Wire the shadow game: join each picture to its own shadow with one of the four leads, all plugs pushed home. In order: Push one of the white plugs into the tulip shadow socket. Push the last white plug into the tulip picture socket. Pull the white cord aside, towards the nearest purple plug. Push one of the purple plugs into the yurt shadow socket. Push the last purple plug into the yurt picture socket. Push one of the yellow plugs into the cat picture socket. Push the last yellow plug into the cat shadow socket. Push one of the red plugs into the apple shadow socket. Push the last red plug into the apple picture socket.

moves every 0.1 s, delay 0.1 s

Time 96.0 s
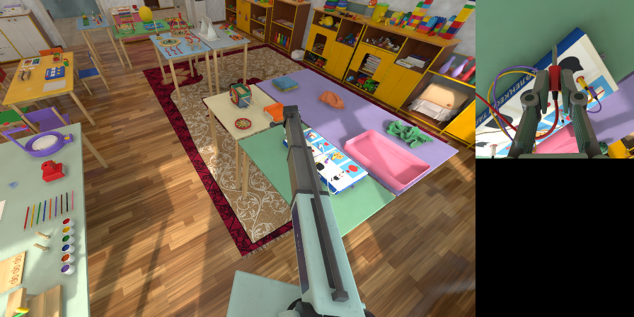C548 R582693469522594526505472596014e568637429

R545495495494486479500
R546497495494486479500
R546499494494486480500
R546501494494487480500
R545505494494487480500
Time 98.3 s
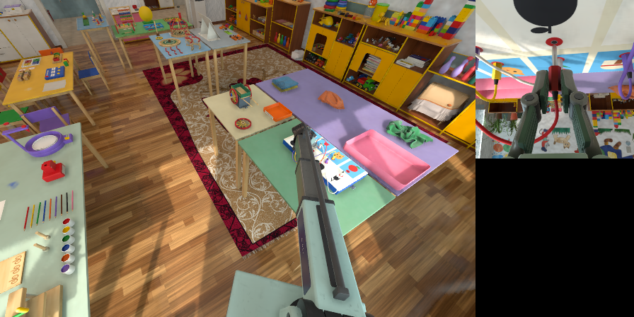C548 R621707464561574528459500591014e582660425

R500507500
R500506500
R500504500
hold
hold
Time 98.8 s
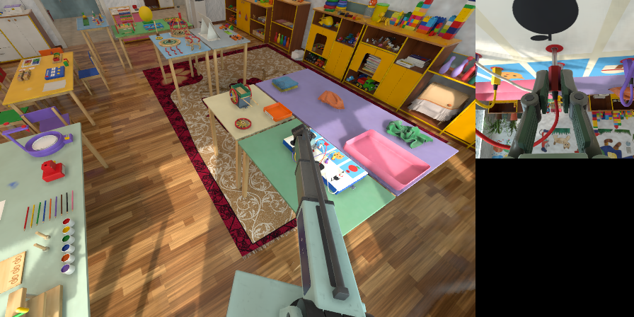C548 R621709464561574528459500591014e582661425

hold
R500505500
R500509500
R500512500
R500513500
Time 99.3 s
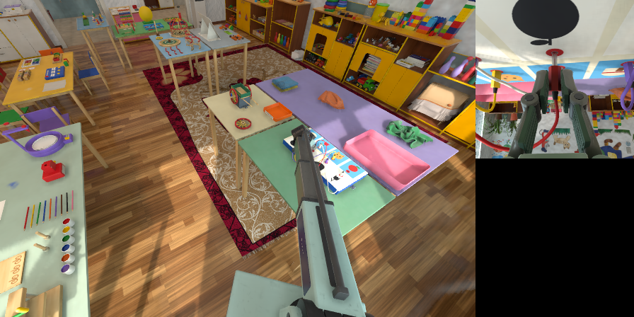C548 R621711464562574528459500591014e581663425

R500515500
R500515500
R500518500
R501520500
hold
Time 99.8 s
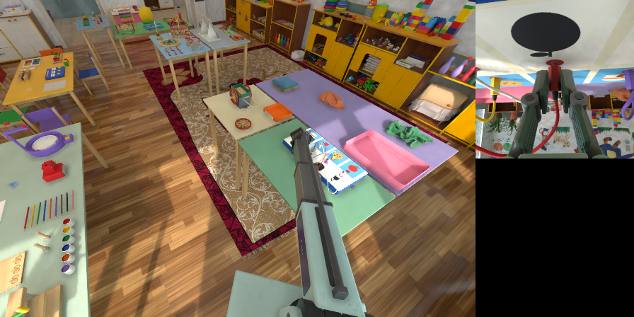C548 R621715465563573528458500591014e581667425

R501512500
R501511500499500502500
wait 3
R501506500
R501502500499500502514
R501501500
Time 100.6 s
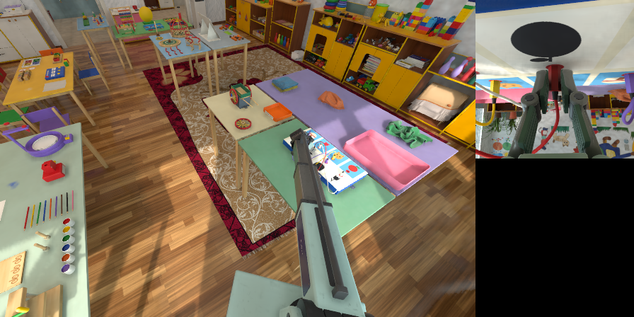C548 R621715465563573529458500591014e581668425

hold
hold
R500498500
R498495499
R495489498
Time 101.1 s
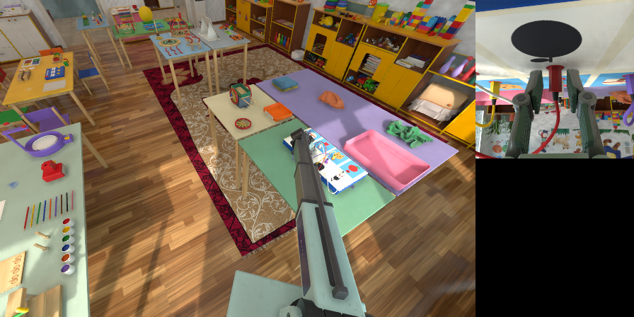C548 R621715464562574528458500591028e582667424

R491478496
R487467494499500501500
R484457493496498501500
R482451492493495502500
R482451491489491504500
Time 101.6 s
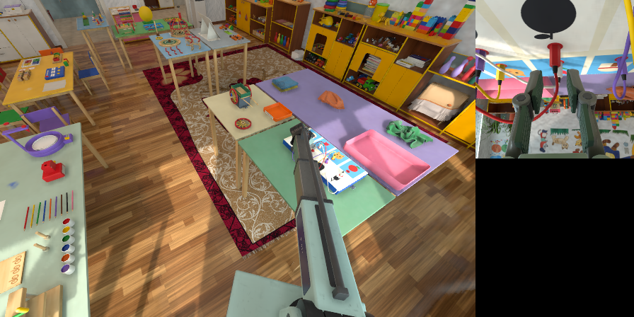C548 R616702462560575527456503590028e578654423

R482453490485488505500
R484459487483486506500
R484467482481486506500
R486479472480485507500
R487488464480485507500
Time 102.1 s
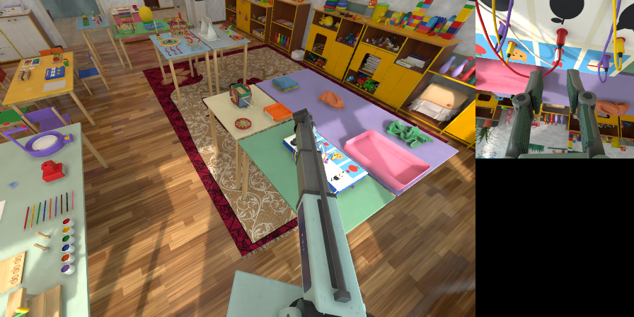C548 R609686456549585518440519578028e577635421

R488497458480485507500
R488501456481485506500
R489506455480485506500
R490508455480485507500
R490509454480485507500
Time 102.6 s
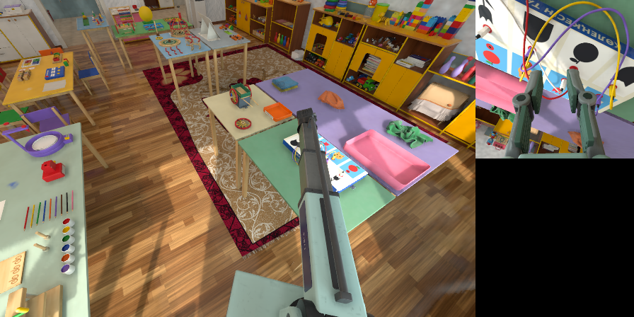C548 R605686438539592503423531556028e578632412

R490510454480485507500
R490511454480485507500
R491511455480485507500
R491512455480485507500
R491512455480485506500
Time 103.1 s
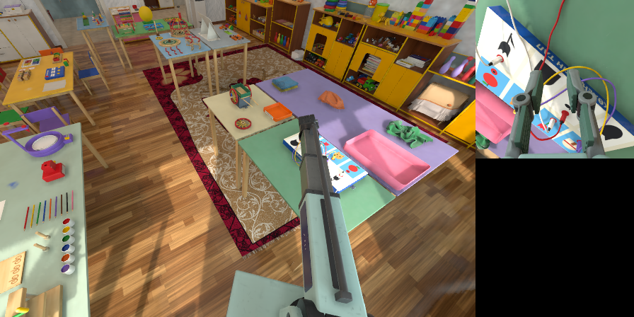C548 R601690419531594484410535528028e578635404

R491513455480485506500
R491514456480485506500
R491514456480485507500
R492515456480485507500
R492515456480485507500
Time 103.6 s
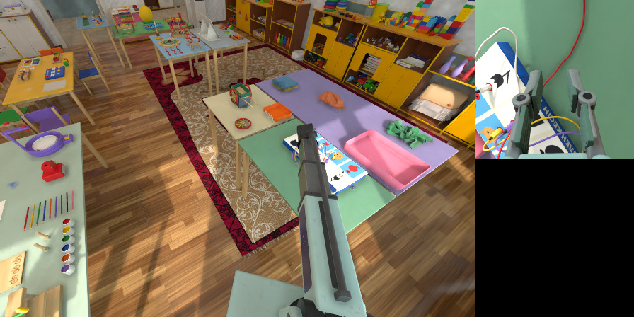C548 R597696401528589465405530498028e576642397

R492516457481485507500
R493517457481485506500
R493518457480485506500
R493519458480485506500
R494520459480485507500
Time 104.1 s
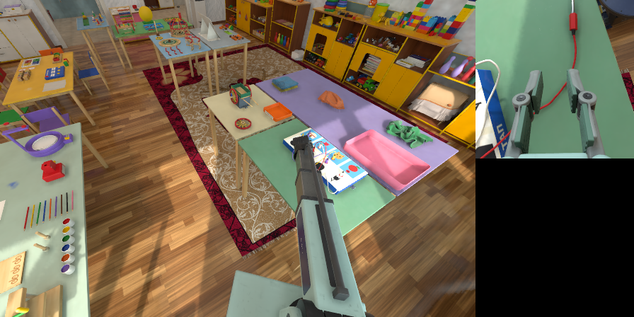C548 R594703383530580448406517471028e572653389

R495523461481486506500
R497524465483487506500
R498523472487490504500
R499518480491494503500
R499511488495497502500
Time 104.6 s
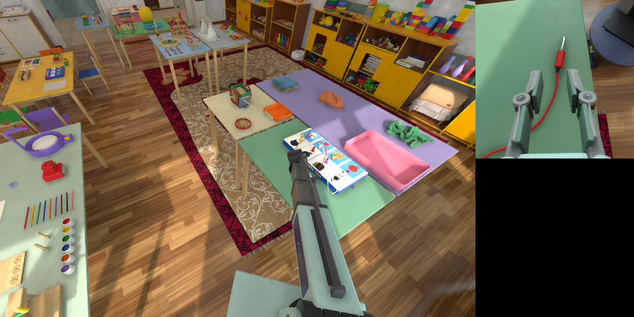C548 R592712370535569437411502454028e569665382

R500506495
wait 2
R500500500
hold
R501501499500501500500
R502504497501504500500
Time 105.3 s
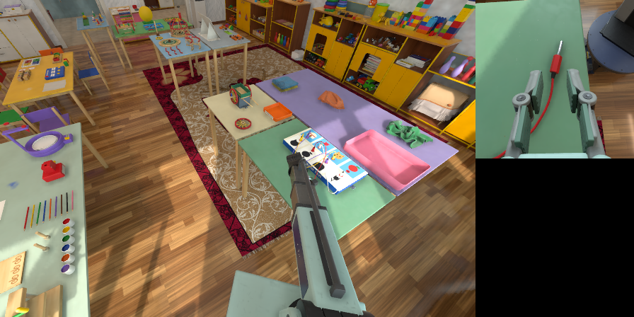C548 R592714368534568436412500453028e569667382

R505509494502509500500
R508514491503514501500
R509518488503517501500
R510521486503517501500
R508522486503513501500
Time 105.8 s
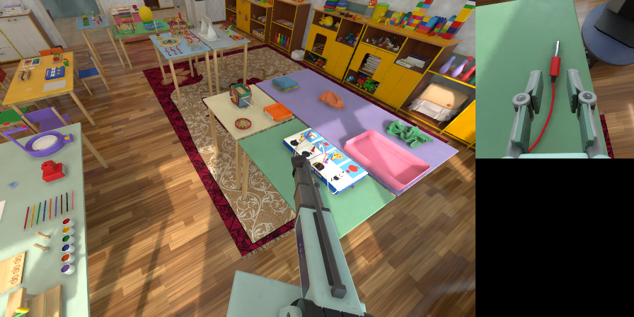C548 R595719365524570433406500467028e578671380

R506521486502508501500
R504518489
R503513493
R502508496500501500500
hold
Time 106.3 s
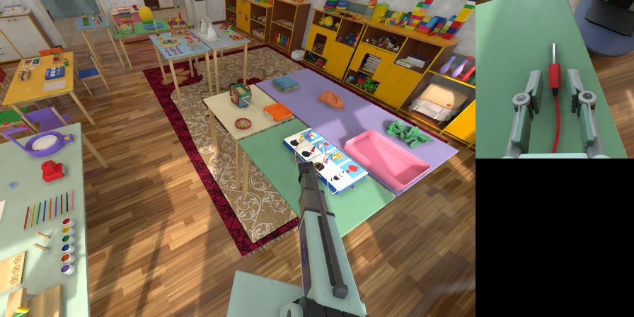C548 R597726361517572433403500476028e582676377

hold
hold
R500500500500500500472
hold
hold
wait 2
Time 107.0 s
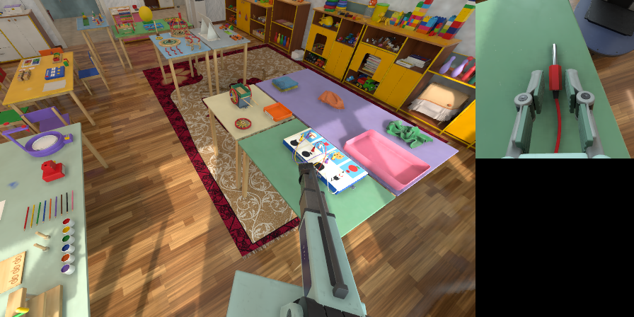C548 R597727360516572432403500477015e582676376

hold
hold
hold
R499495502
R499488504501500500500
R500475508504500501500
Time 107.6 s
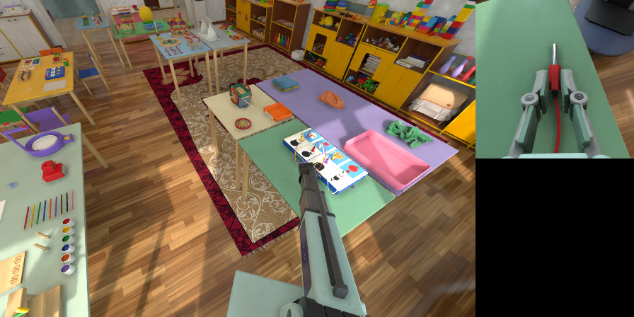C548 R597725361516572433403500477014e582675377

R502463512508499502500
R506451517513499504500
R511445521517499506500
R518443525521499507500
R524445527523499507500
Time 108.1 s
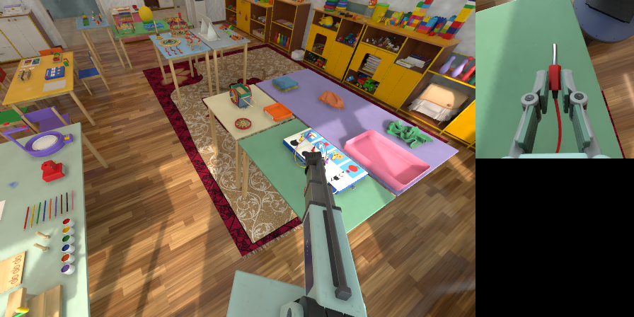C548 R600706368512584447403499475014e586653375

R530448530524499507500
R534451532524498507500
R538454534524498507500
R542458535524498506500
R545462537524499506500
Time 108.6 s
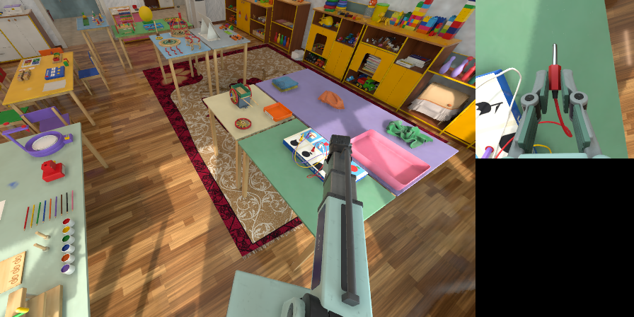C548 R614686381504598478404498473014e602629371

R547467538524499507500
R549471539524499507500
R552476539524499507500
R553481540525499507500
R555488540525499507500
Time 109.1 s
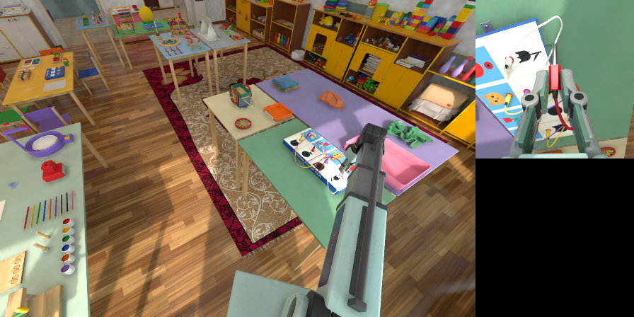C548 R634675397494599512404497471014e624619369

R555496540525499507500
R555504539524499507500
R552515537524499507500
R548526534524499506500
R542538529524499506500
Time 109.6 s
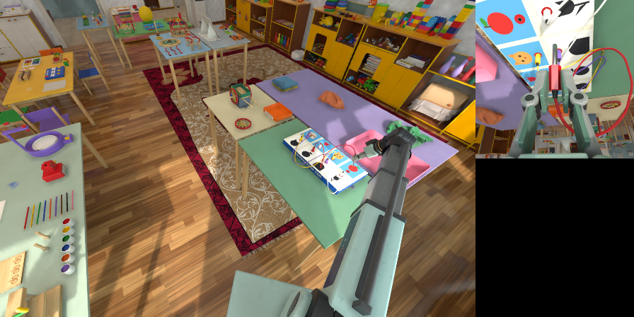C548 R656677413483588544405498468014e649626368

R534548523524499506500
R525553517521499506500
R517554511517500505500
R510548506511500503500
R505541503
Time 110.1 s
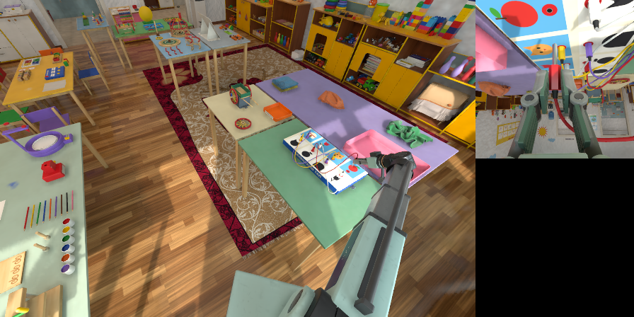C548 R666697420477571566406500467014e662652365

R502529501
R500519501
R500510500
hold
hold
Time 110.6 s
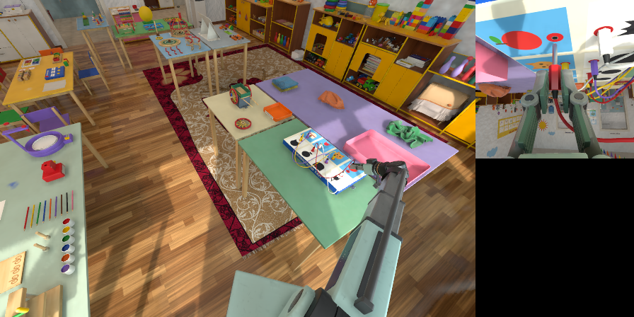C548 R667705420476570568406500467014e663660365

hold
R499503500
R499505500
R499508500
R500510500
R500511500
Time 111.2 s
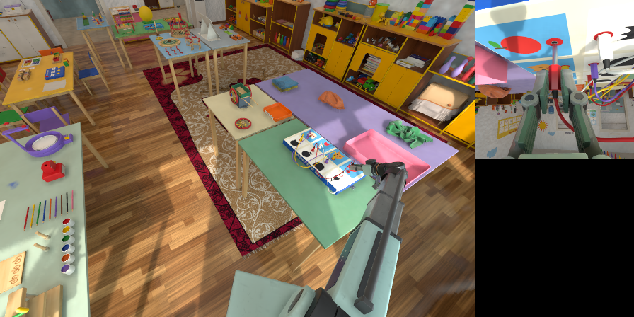C548 R667708420476570567406500467014e663662365

R500513500
R500513500
R500513500
R500514500
R500515500
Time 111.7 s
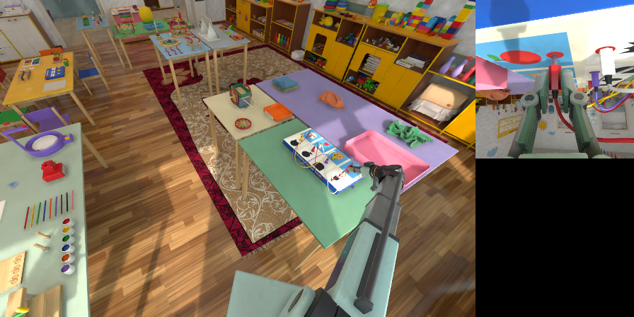C548 R667712420476569568406501467014e663666365

R500517500
R500518500
hold
hold
hold
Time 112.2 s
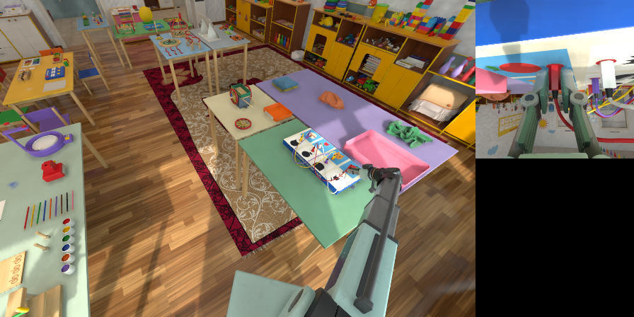C548 R667715421476568569406501467014e664669365

hold
R500505500
R500502500498500500514
R500501500
hold
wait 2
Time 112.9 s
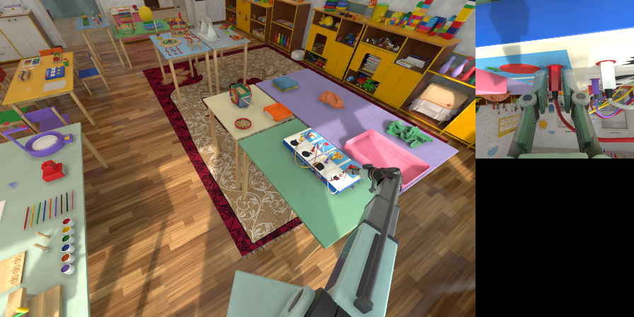C548 R667715420476569568406500467028e663669364

hold
R500499500
R501496499
R502491496
R503481491
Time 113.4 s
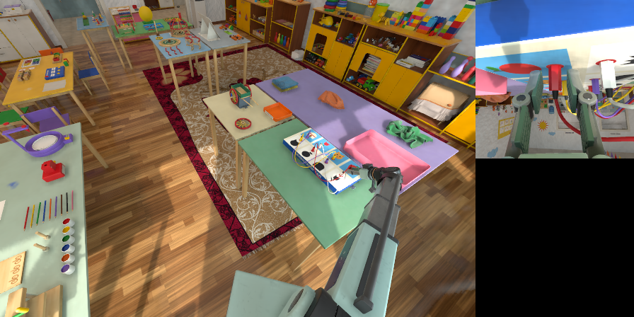C548 R667714420476570568406500467028e663668364

R505470487
R506458482
R508450478500500500516
R509444475
R509441473500500500540
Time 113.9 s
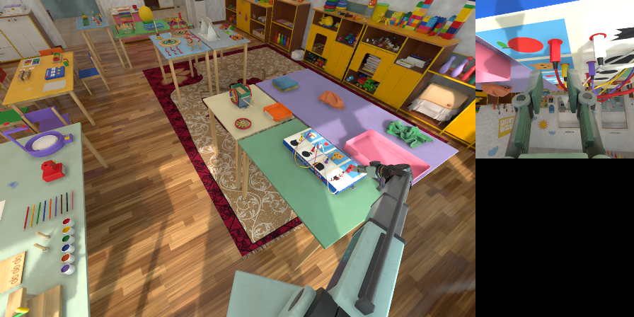C548 R669700414476570568406500467028e665653357

R510442472500500500540
R509447473500500500540
R508458478500500500530
R506469484
R504482491
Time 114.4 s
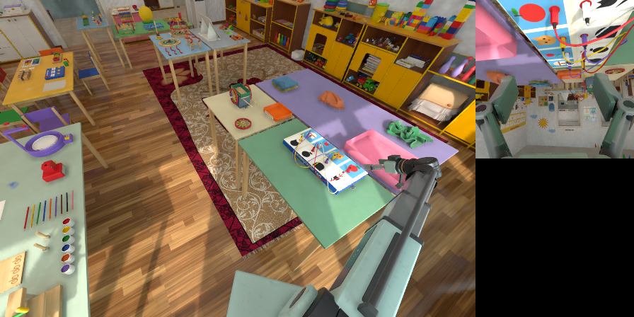C548 R673678403477570568406500467096e667635348

hold
hold
hold
hold
hold
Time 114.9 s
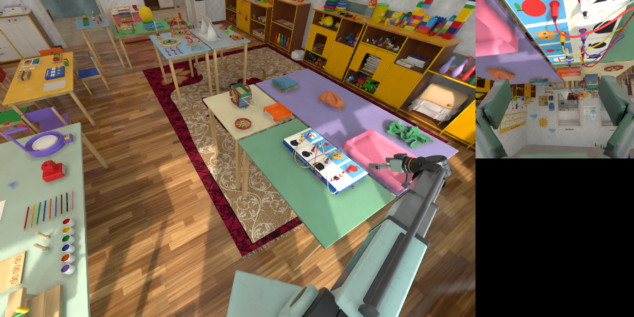C548 R673675401477570568406500467096e668633347

hold
hold
hold
hold
hold
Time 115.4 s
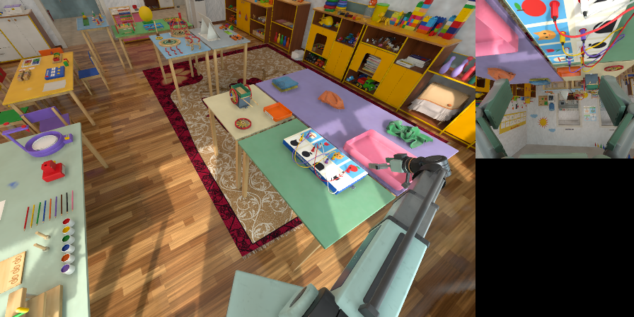C548 R673675401477570568406500467096e668633347

done
